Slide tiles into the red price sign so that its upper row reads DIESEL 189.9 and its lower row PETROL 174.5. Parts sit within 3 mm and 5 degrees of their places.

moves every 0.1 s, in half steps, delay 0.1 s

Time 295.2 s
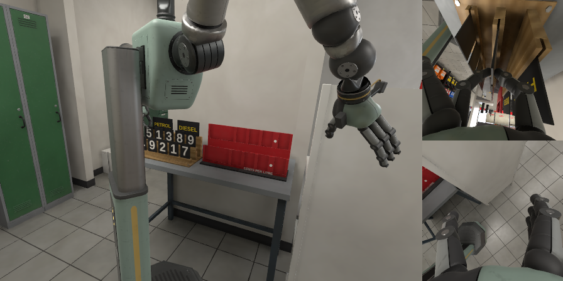C516 R592536384546581536549510413126t500425645i523574647m500574647r477574647e507420360 L394588629540587471545509589001t500511646i523397629m500492648r477397629e378470589

L498496499t500483490i500506505m500527483r500506505
L500484497t500477487i500506505m500534477r500506505
L501468496i500506505m500533478r500506505e489486489
L501452488i500506505r500506505e485470480
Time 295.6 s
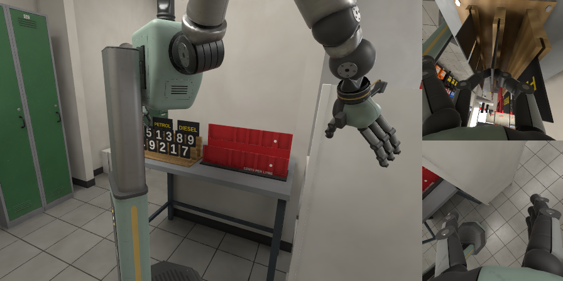C516 R592536384546581536549510413126t500425645i523574647m500574647r477574647e507420360 L394586629540587471545509589000t500509644i523402633m500494646r477402633e377469589

L505446478i500507505r500507505e484456475
L510450462i500507504r500507504e479456468
L517462447498500496500i500506504r500506504e473466463
L531478438496500492500i500507504r500507504
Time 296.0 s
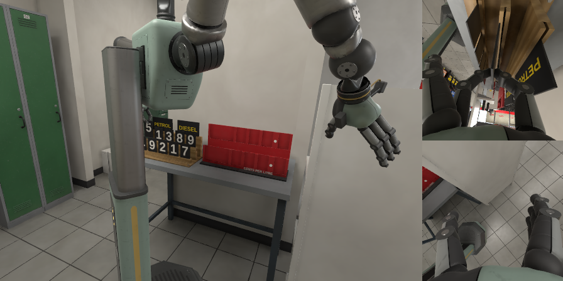C516 R592536384546581536549510413126t500425645i523574647m500574647r477574647e507420360 L395576625540587471545509589000t500509644i523410639m500494646r477410639e373461583

L546490435494500488500i500507504r500507504
L565496440491500483500
L585496444490500477500
L592496451489500476500i500503501r500503501
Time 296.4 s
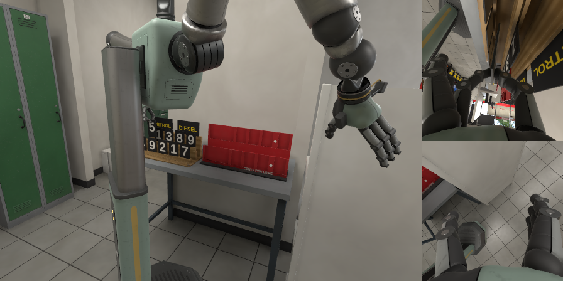C516 R591536384546581536549510413126t500425645i523574647m500574647r477574647e507420360 L406573611548582468546508589000t500509644i523418643m500494646r477418643e367458576

L596496453490500477500
L597496454492500481500i500503501r500503501e487530494
L597494457496500486500e491532495
L598494460496500492500
